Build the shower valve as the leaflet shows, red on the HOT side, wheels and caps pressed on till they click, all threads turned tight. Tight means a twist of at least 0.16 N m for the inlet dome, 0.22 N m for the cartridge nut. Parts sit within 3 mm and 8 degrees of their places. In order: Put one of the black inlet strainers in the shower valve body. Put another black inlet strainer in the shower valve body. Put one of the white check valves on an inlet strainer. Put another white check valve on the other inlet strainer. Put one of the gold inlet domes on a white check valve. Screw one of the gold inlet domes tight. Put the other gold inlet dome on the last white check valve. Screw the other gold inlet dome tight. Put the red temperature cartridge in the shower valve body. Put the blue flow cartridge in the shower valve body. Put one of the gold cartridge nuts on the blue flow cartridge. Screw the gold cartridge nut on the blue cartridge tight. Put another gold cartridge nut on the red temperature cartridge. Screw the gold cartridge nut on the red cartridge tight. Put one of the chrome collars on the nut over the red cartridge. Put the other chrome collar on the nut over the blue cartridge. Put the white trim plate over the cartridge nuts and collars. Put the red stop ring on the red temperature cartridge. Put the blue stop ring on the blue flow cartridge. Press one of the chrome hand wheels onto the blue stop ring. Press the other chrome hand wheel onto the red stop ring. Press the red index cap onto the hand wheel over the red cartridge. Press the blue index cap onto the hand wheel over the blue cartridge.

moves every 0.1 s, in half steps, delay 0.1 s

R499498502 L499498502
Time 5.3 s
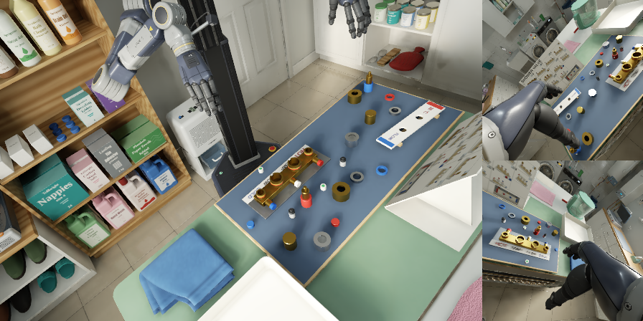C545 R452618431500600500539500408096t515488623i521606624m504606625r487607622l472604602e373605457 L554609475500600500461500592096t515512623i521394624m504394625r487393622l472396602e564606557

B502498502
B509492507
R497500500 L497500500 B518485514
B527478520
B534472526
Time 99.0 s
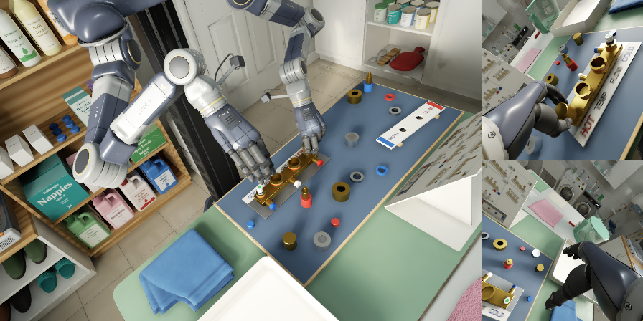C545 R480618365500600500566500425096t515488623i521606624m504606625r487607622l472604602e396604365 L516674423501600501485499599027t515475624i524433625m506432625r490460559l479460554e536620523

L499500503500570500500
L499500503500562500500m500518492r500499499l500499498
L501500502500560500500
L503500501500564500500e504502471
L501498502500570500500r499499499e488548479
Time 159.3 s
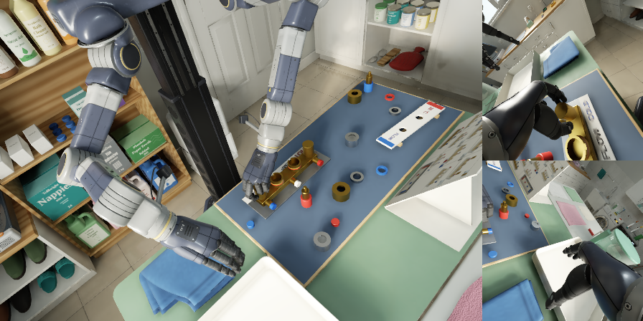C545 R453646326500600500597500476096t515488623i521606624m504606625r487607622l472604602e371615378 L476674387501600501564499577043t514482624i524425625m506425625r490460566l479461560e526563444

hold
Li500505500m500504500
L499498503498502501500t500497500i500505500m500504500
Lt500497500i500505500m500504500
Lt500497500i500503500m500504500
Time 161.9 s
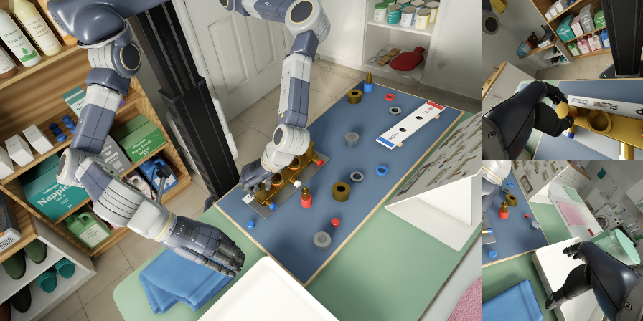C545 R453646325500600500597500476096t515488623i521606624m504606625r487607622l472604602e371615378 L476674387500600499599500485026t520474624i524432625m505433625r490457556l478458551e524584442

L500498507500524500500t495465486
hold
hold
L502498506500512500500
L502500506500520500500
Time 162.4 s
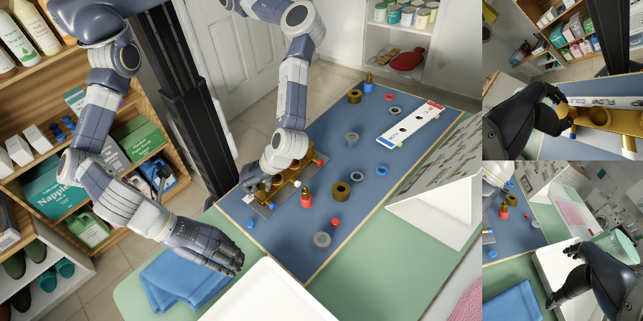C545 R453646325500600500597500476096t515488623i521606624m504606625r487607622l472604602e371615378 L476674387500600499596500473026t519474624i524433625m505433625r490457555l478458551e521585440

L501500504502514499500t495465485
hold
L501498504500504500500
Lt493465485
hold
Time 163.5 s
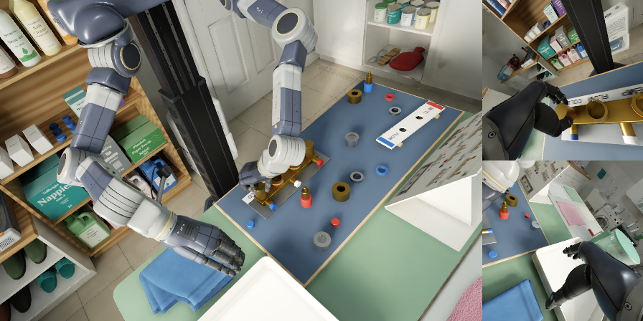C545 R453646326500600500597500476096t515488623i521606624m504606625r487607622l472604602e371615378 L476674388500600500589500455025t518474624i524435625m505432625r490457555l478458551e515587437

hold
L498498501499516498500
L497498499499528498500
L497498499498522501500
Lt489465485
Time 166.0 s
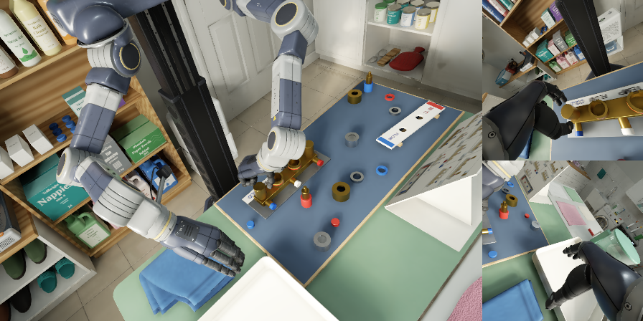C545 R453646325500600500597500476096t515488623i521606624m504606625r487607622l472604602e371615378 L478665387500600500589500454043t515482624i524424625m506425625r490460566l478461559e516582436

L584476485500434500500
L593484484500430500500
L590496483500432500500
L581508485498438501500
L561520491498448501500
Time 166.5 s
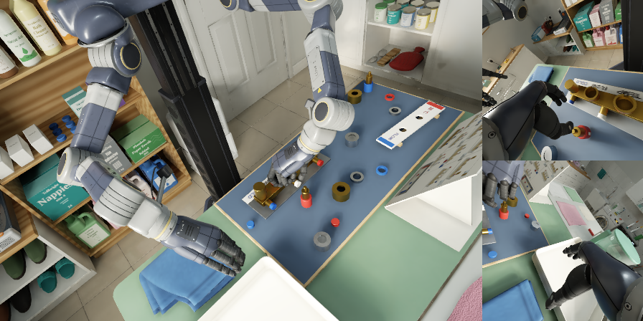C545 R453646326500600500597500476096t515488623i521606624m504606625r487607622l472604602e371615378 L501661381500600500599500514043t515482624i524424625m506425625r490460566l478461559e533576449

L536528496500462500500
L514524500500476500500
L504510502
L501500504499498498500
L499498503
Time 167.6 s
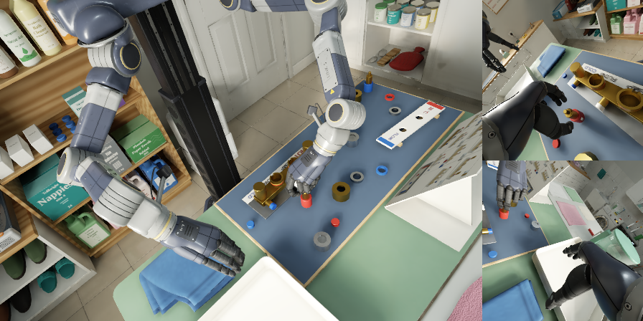C545 R453646326500600500597500476096t515488623i521606624m504606625r487607622l472604602e371615378 L508670380500600500592500538043t515482624i524424625m506425625r490460566l478461559e537581454

L501550504
L499534503
L499516503
hold
hold
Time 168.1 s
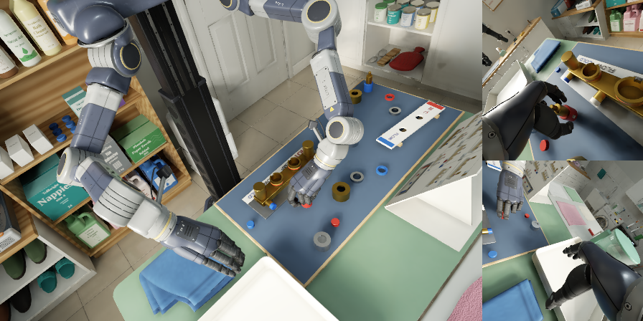C545 R453646325500600500597500476096t515488623i521606624m504606625r487607622l472604602e371615378 L508681380500600500592500538043t515482624i524424625m506425625r490460566l478461559e534590452

hold
hold
L502498503
hold
L501498502
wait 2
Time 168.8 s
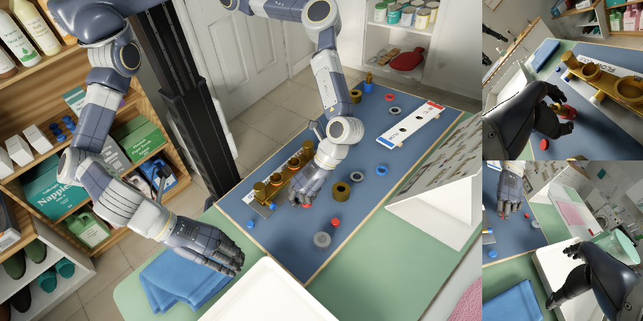C545 R453646326500600500597500476096t515488623i521606624m504606625r487607622l472604602e371615378 L508681380500600500592500538043t515482624i524424625m506425625r490460566l478461559e534590452

hold
Lt500495500i500505500m500505500
hold
Li500505500m500505500
Lt500496500i500505500m500505500
Li500505500m500505500
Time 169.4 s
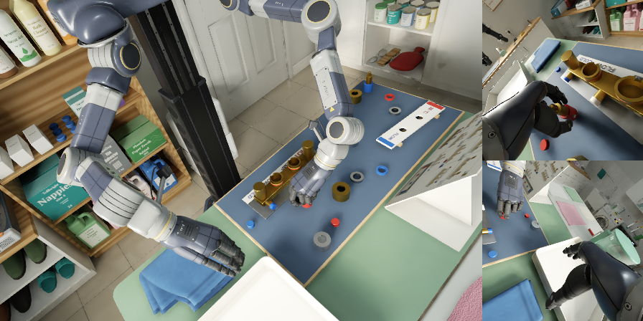C545 R453646326500600500597500476096t515488623i521606624m504606625r487607622l472604602e371615378 L508681380500600500592500538033t515478624i524430626m506430625r490460566l478461559e534590452

L499498503500498500500t500496500i500506500m500505500
Lt500496500i500501500m500506500
Li500502499m500502499
Lt500490498i499505499m500504498r500500498l501500498
Lt501484495i499508497m500507496r500500497
L501498504498498501500t501483495i499508498l501499497
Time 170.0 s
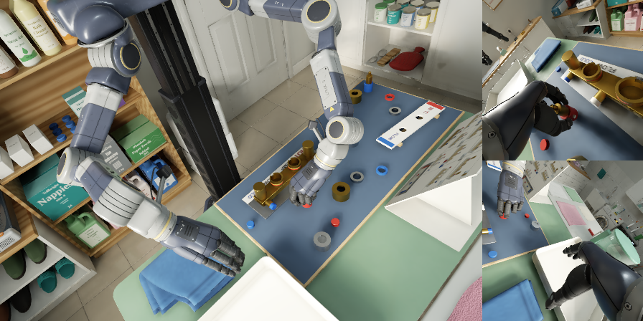C545 R453646326500600500597500476096t515488623i521606624m504606625r487607622l472604602e371615378 L508681380500600500592500539026t515475625i524434625m506435626r490460566l479461559e534589452

Lt501482495i499510497m499509496r500500497
L499488503500498500500m499509497r500500497l501500498
L499476506500492500500r500500497l500500498
L498462518500472500500r500500497l500500498
L496452534500454500500e545428542
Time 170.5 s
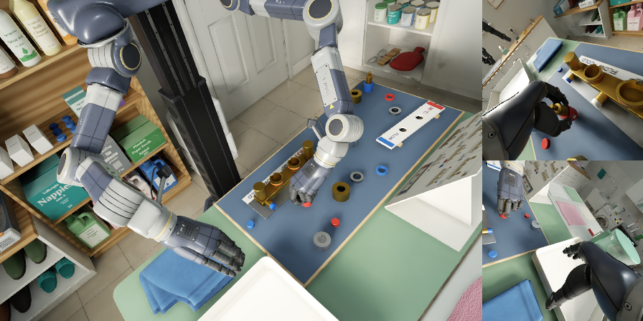C545 R453646325500600500597500476096t515488623i521606624m504606625r487607622l472604602e371615378 L508679380500600500591500542024t515474624i524435625m506435625r490460561l479461555e536587453

L493450550500442500500t502482496r500499497l500499498
L490456564500434500500
L487460574500430500500
L484462578499426503500t502482495r500499498l500499498
L486470562499440503500e468414492
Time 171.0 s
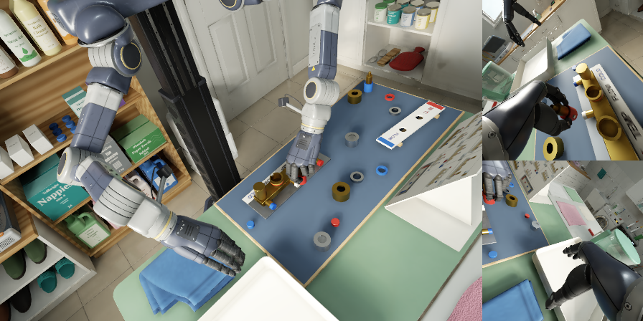C545 R453646326500600500597500476096t515488623i521606624m504606625r487607622l472604602e371615378 L506667393501600500555500584024t515474625i524435625m506435625r490459558l479459552e543561464

L493482540500460500500e482458498
L498492530502474499500r499498499e494482502
L497492528500478500500e498490504
L497490528500478500500e500492507
L496490527500478500500e503496508
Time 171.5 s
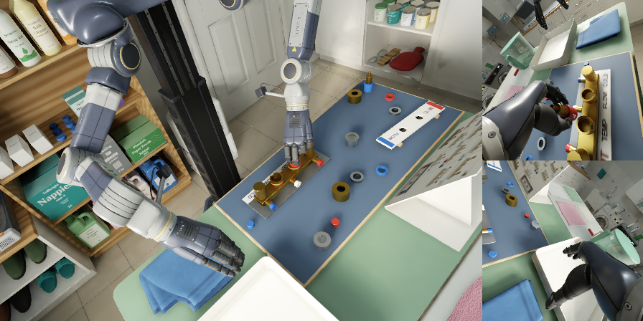C545 R453646325500600500597500476096t515488623i521606624m504606625r487607622l472604602e371615378 L504662405500600500518500598024t515474624i524435625m506435625r490457556l478458551e539547465

L494496528500476500500e507506507
L494504528500474500500e512522507
L496508519502480499500e513524506
L499502510e503512501
hold
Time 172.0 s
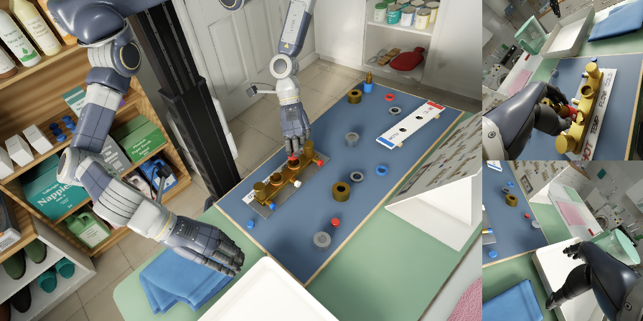C545 R453646326500600500597500476096t515488623i521606624m504606625r487607622l472604602e371615378 L504662411500600500496500600024t515474624i524435625m506435625r490457556l478458551e542550467

hold
L498498501
hold
L499500503
L499508503
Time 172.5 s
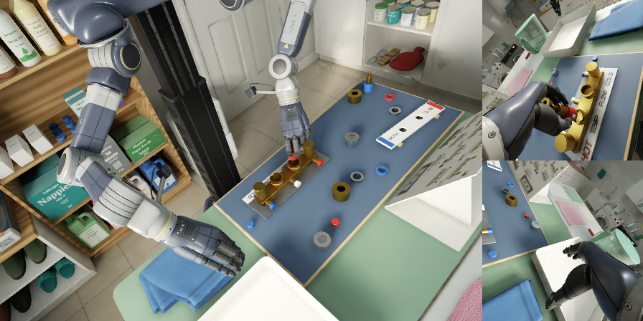C545 R453646326500600500597500476096t515488623i521606624m504606625r487607622l472604602e371615378 L504662411500600500496500600024t515474624i524435625m506435625r490457556l478458551e542550467

L499516503498500501500e514534507
L499524503e524546515
L499526503e522548514
L499522503e514540510
L499512503e508528509
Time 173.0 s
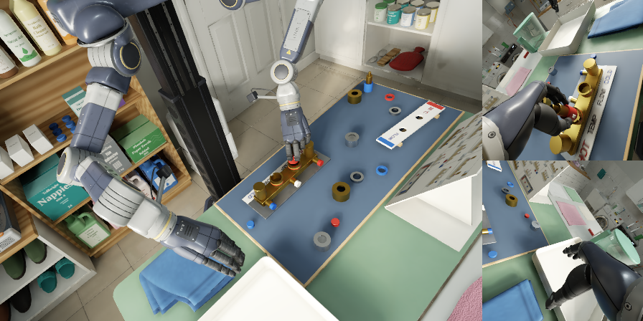C545 R453646326500600500597500476096t515488623i521606624m504606625r487607622l472604602e371615378 L503668411500600500496500600024t515474624i524435625m506435625r490457556l478458551e546559469

L499504503t503482495i498510498m500508497
hold
hold
L499508503
L499518503e509526506
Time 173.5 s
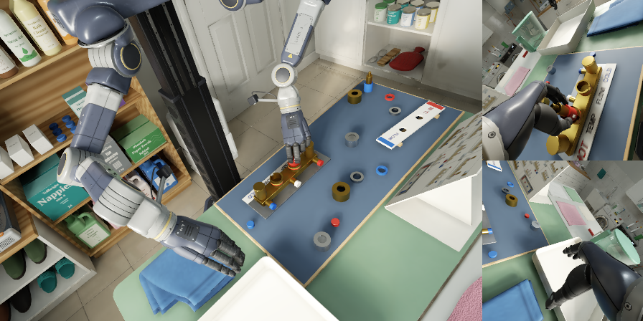C545 R453646326500600500597500476096t515488623i521606624m504606625r487607622l472604602e371615378 L503669411500600500496500600024t516474625i524434626m506435625r490457556l478458551e547563471

L499522503e509540511
L501520502e507536510
L499512503
hold
hold
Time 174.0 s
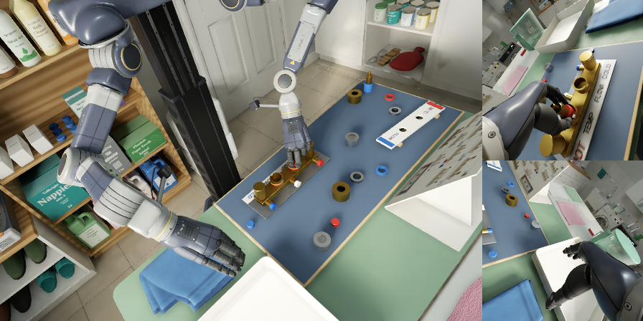C545 R453646326500600500597500476096t515488623i521606624m504606625r487607622l472604602e371615378 L503674411500600500496500600024t516474625i524434626m506435625r490457556l478458551e549570473

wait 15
Lt501482495m500507498
hold
hold
hold
hold
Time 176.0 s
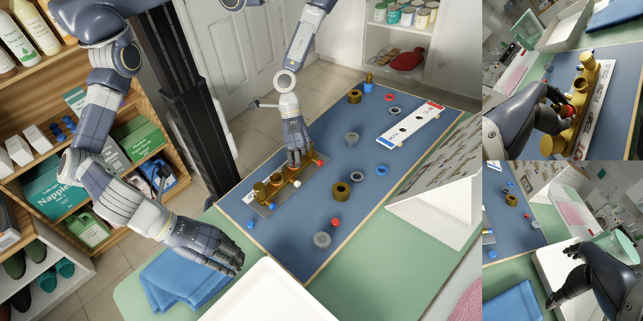C545 R453646326500600500597500476096t515488623i521606624m504606625r487607622l472604602e371615378 L503674412500600500496500600024t515474624i524434626m506435625r490457556l478458551e549570473

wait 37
Li498511497m500506499
hold
hold
hold
hold
hold
hold
hold
hold
hold
hold
hold
hold
hold
hold
hold
hold
hold
hold
hold
hold
hold
hold
hold
hold
Lt500482495
hold
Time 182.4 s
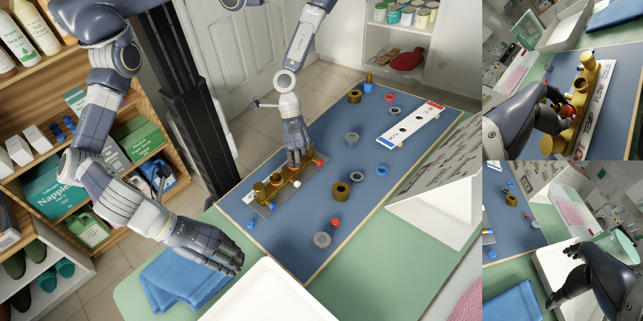C545 R453646326500600500597500476096t515488623i521606624m504606625r487607622l472604602e371615378 L503674411500600500496500600024t515474624i523434626m506435626r490457556l478458551e549570473

Le508526519
Le517544539
Le516552545
Le511560548
Le507562550
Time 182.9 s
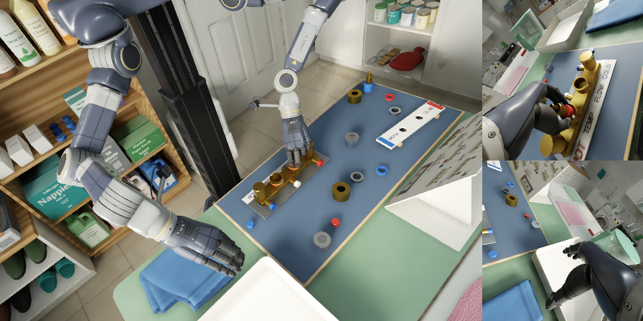C545 R453646326500600500597500476096t515488623i521606624m504606625r487607622l472604602e371615378 L503674411500600500496500600024t514474624i523434626m506435626r490457556l478458551e552578480

Le502560547
Le497564545
Lt502482495m500507498e492568549
Le485568546
Le478570543
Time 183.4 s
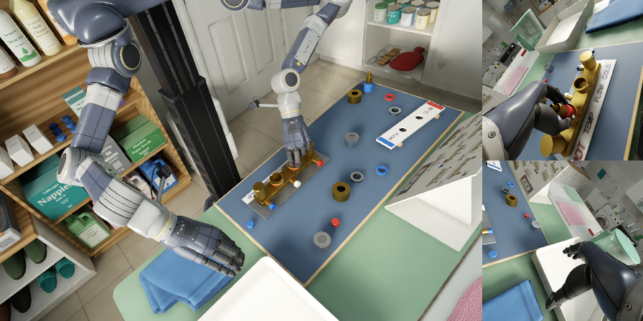C545 R453646326500600500597500476096t515488623i521606624m504606625r487607622l472604602e371615378 L503674411500600500496500600024t514474624i523434626m506435626r490457556l478458551e552595493

Le473572542
Le466572539
Le459570537
Le453570534
Le448570530
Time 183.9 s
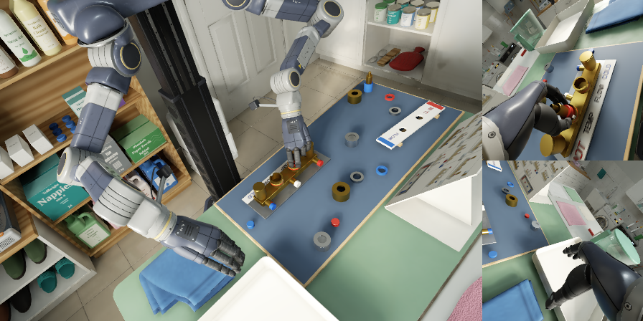C545 R453646326500600500597500476096t515488623i521606624m504606625r487607622l472604602e371615378 L503674412500600500496500600024t514474624i523434626m506435626r490457556l478458551e544614505

Le442568524
Le435564522
Lt503482495e429560516
L501500502e426558511
Le422554506
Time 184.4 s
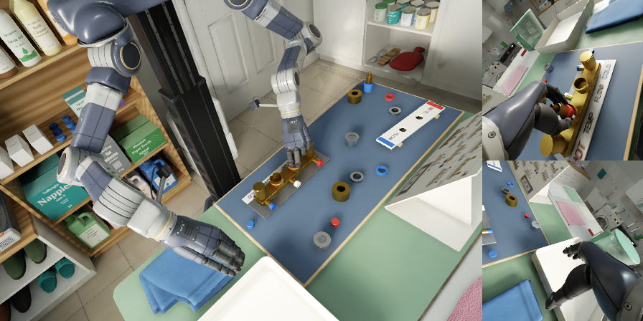C545 R453646326500600500597500476096t515488623i521606624m504606625r487607622l472604602e371615378 L503674412500600500496500600024t514474624i523434626m506435626r490457556l478458551e527632512

Le419548501
Le416542496
Le412536491
Le413530486
Lt501488497i499507498m500504498e425522485
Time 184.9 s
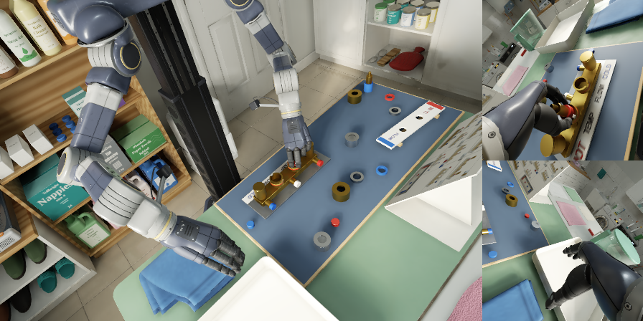C545 R453646326500600500597500476096t515488623i521606624m504606625r487607622l472604602e371615378 L503674411500600500496500600024t515474624i523434626m506435626r490457556l478458551e504645512

L499502503t500497500i500502500m500501500
Lt500501500i500499500m500499500
L499500503500498500500t500502500i500497500m500497501
L501494504t500502499i500496499m500496500
L499476503t500504499i500494499m500492500r500501501l500500501
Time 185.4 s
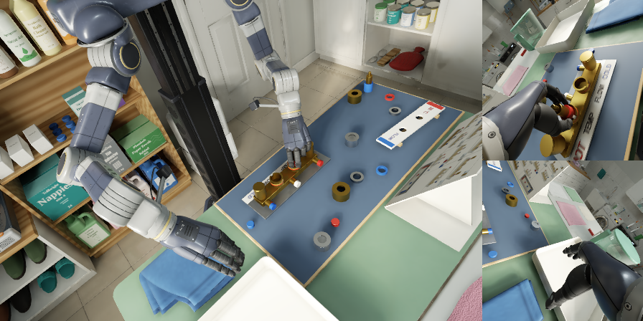C545 R453646326500600500597500476096t515488623i521606624m504606625r487607622l472604602e371615378 L503674411500600500495500600028t515477625i523433626m506435626r490457556l478458551e494648510

L501450504t500506500i500493500m500491500r500502504l500501504
L508422512t500504500r500501503l500501503
L518406524500502500500t500501500m500497499r500502506l501502505
L535412542m500500499r500501504l501500503
L550428558500502500500r500500504l500500503
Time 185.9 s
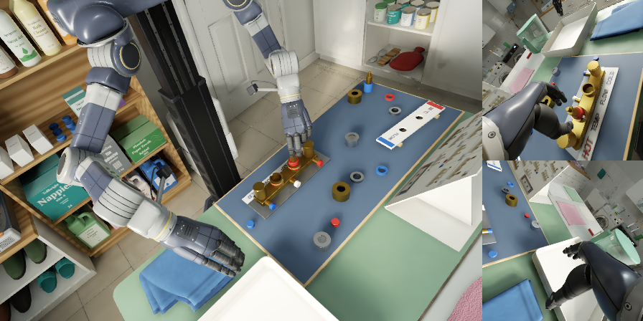C545 R453646325500600500597500476096t515488623i521606624m504606625r487607622l472604602e371615378 L505659414500600500495500600042t515482624i523425626m506424626r490459560l478460555e505645508

L563450573500504500500r500500502l500500502e516490535
L569472582r500500502e497496545
L574488585r500500502l501500501e482500545
L574500585501502502500r500500502l501500501
L574508585
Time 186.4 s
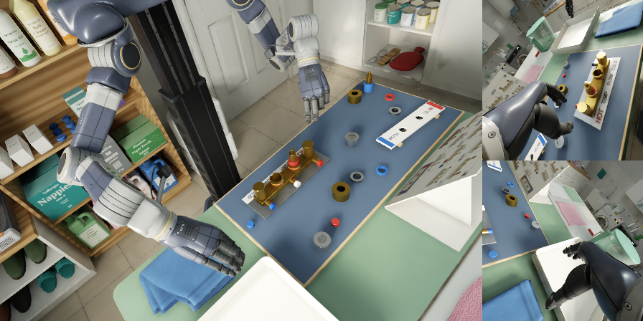C545 R453646326500600500597500476096t515488623i521606624m504606625r487607622l472604602e371615378 L522647432500600500497500600041t515481624i523425626m506425625r490459565l478460558e507643516

L574514585500502500500
L573516584500504500500l500501501
L573516584e503488534
L573516584502502499500
L574516585
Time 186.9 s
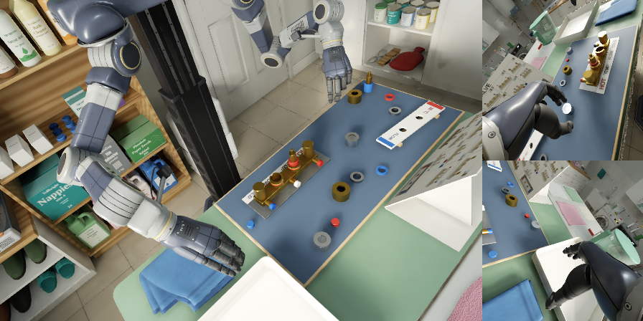C545 R453646326500600500597500476096t515488623i521606624m504606625r487607622l472604602e371615378 L543650455500600499500501600041t515481624i523425626m506425625r490459566l478461560e501643525

L573514584500502500500
L572514582
L572516582502502499500
L573516584502502499500
L571516585
